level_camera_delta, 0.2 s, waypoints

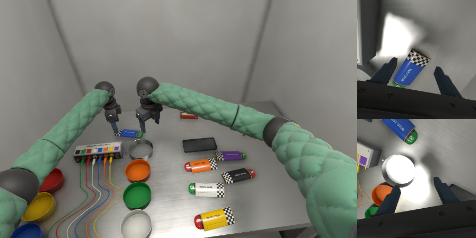R -127 615 658, -6 100 6, 68 -1 73, 72. L -324 703 756, 5 100 -1, -19 2 98, 80. Camera 768, 0 66 75, 100 0 0

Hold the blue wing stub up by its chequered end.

R492500501500499500500 L500505502501520503500
